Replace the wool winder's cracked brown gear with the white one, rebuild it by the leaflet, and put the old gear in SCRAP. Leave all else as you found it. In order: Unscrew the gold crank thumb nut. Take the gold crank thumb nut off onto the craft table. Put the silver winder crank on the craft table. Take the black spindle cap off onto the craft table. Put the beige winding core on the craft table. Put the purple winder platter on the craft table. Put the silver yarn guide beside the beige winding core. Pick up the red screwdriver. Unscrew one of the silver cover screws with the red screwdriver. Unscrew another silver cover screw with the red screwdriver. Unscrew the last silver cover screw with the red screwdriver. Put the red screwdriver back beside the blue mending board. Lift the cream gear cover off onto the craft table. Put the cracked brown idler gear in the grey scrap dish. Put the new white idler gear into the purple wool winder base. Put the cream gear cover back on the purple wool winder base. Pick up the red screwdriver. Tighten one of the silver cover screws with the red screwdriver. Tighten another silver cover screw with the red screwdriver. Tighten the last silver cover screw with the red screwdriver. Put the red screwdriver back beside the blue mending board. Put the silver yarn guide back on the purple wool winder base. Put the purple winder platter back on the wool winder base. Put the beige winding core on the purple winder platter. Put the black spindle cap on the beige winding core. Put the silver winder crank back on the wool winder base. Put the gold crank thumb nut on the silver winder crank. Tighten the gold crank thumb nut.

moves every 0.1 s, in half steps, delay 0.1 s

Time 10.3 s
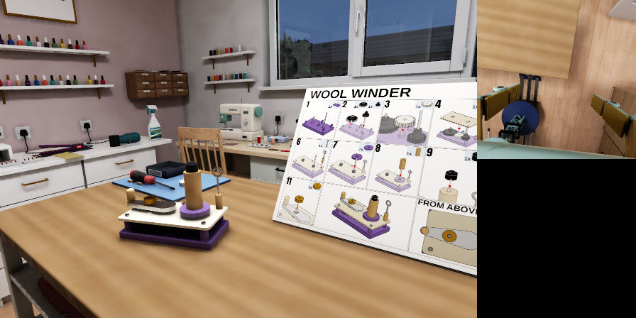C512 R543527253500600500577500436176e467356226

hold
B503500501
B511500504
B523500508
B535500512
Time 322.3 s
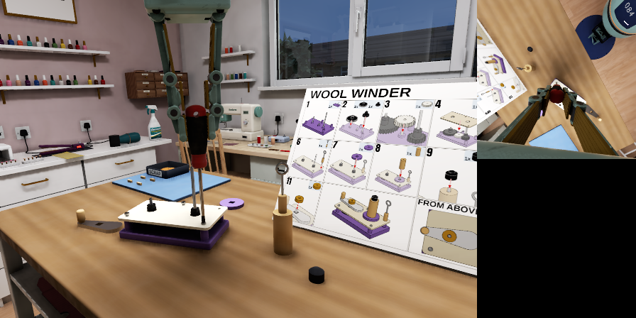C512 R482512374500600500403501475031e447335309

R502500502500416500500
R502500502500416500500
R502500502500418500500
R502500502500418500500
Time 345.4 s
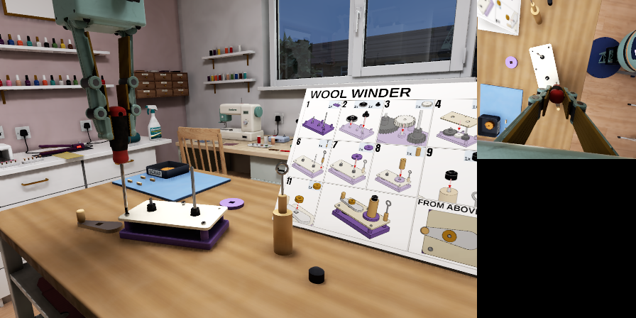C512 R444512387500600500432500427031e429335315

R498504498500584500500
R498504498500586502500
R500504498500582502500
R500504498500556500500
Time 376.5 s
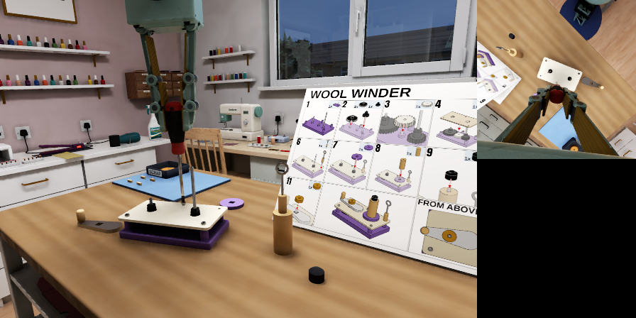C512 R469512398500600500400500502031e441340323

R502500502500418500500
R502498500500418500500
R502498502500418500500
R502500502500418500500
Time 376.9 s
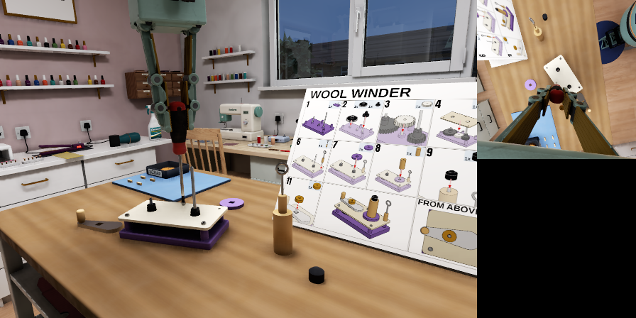C512 R469512398500600500417500444031e441341323

R500500502500420500500
R500500502500418500500
R500498502500418500500
R500500502500418500500
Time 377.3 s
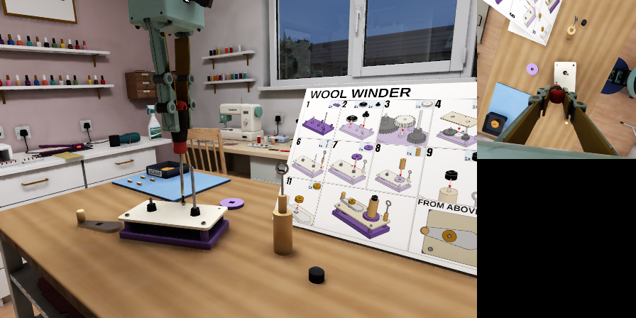C512 R469511399500600500464500407031e442341323

R500500502500418500500
R500500502500418500500
R498500502500418500500
R498500502500418500500
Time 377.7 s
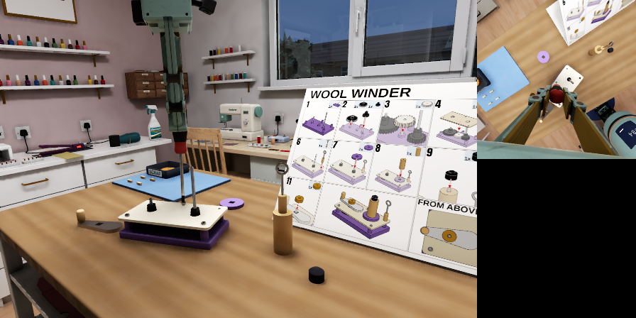C512 R469512399500600500524500403031e442341323

R498500502500418500500
R498500502500418500500
R498500500500418500500
R498498500500418500500
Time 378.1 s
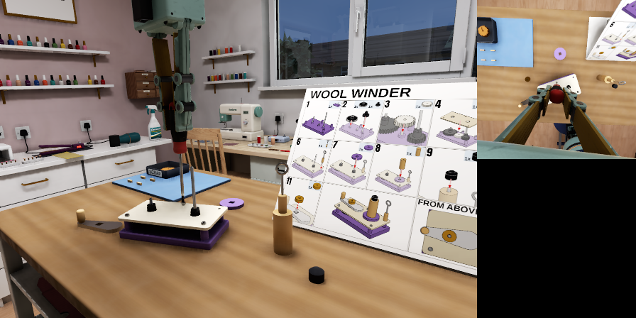C512 R469512400500600500576500434031e441341324

R498498500500418500500
R498500500500418500500
R498500500500418500500
R498500500500418500500
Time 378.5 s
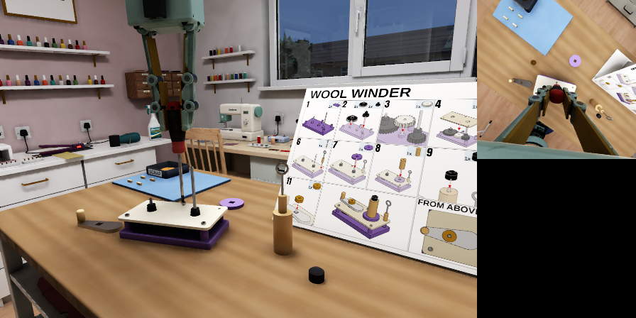C512 R469512400500600500599500490031e441341323

R498500500500418500500
R498500498500418500500
R500500498500418500500
R500500498500418500500
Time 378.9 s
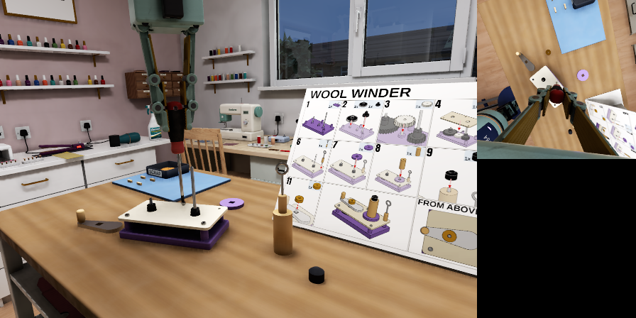C512 R468512399500600500587500549031e441341323

R500500498500418500500
R498498498500418500500
R498498498500418500500
R500500498500428500500
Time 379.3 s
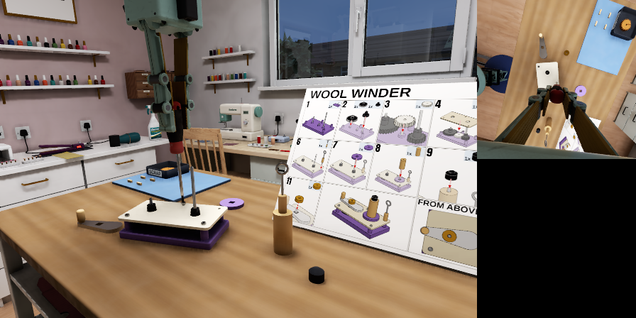C512 R468511399500600500544500590031e441341323

R500506498500458500500
R500506498500498500500
R500506500500540500500
R500504502498570500500
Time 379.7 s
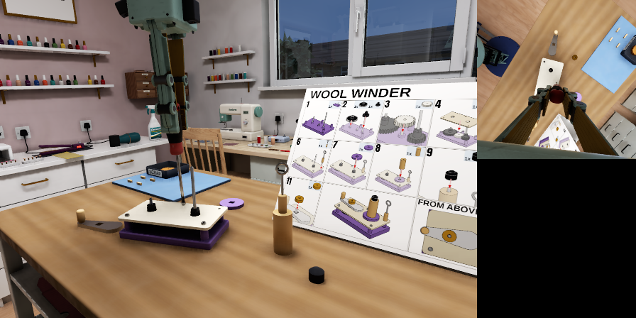C512 R468512399500600501525499597031e441341323

R500504502498582500500
R500504502500584500500
R502504500500584500500
R502504502500584502500
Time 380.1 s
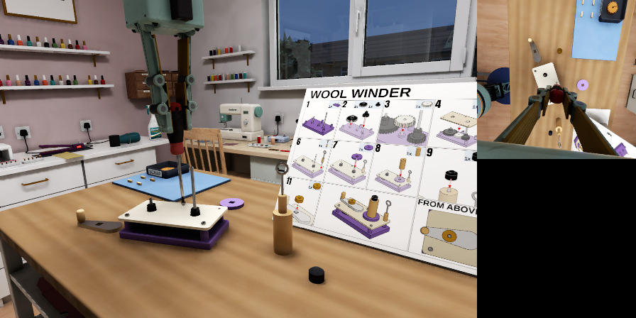C512 R468512399500600500574499567031e441341324

R502504502498584500500
R500504500500584500500
R502504500500584500500
R502504500500584500500
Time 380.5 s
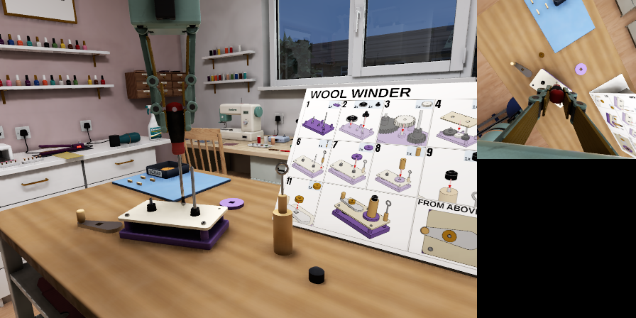C512 R468512400501600500599499512031e441341324

R502504502498584502500
R502504500500584500500
R502504498500584500500
R502504498500584500500
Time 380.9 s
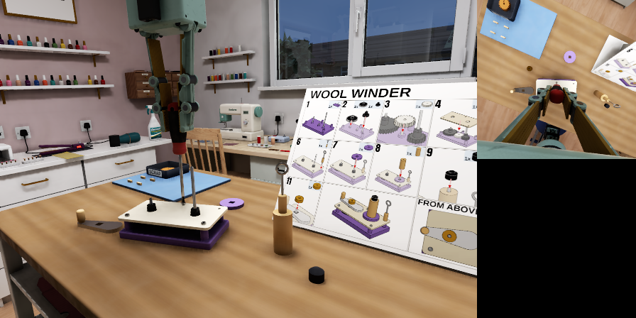C512 R469512400500600500588500453031e441341324

R502504500498584500500
R502504500500584502500
R502504498500584500500
R502504498500584500500
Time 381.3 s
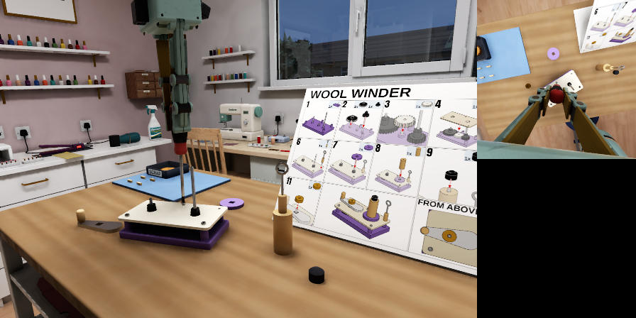C512 R469512399500600500545500411031e442341324

R500504498500584500500
R500504498500584500500
R500504498500584500500
R500504498498584502500
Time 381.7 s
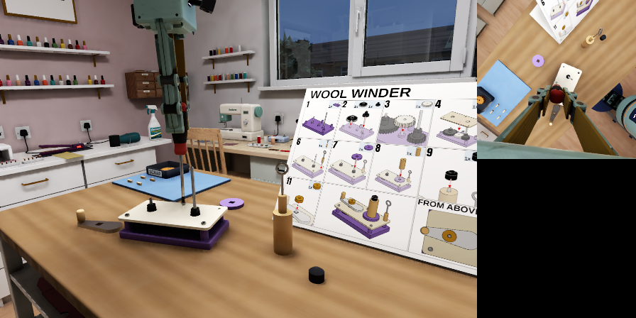C512 R469512399501600500486501401031e442341323

R500504498500584502500
R500504496500584500500
R498504498500584500500
R498504498498584500500
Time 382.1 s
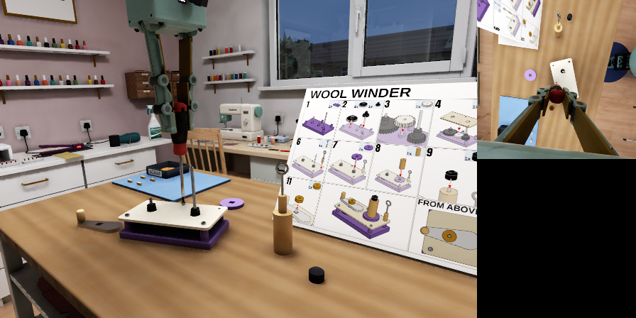C512 R469512398500600500431501427031e442341323

R500504498500584502500
R500504498500584502500
R498504498500584502500
R496504500498584500500
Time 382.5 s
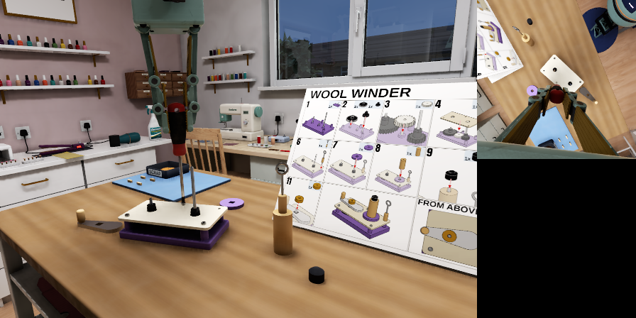C512 R469512398500600501402500480031e442341323

R496504500498568500500
R500504500500536500500
hold
hold
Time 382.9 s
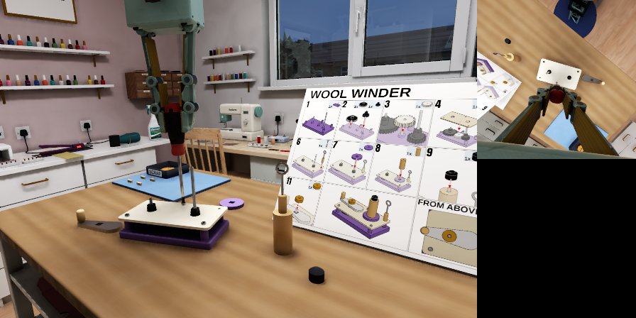C512 R469512398500600500402500518031e441341323

hold
R500500500
R500496500500496500500
R500496500500468500500
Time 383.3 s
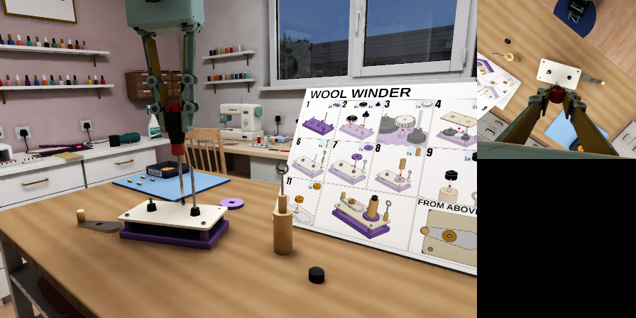C512 R469512398500600500402500518031e441341323

R500498500500434500500
R502500500500418500500
R502498500500418500500
R502498502500420500500
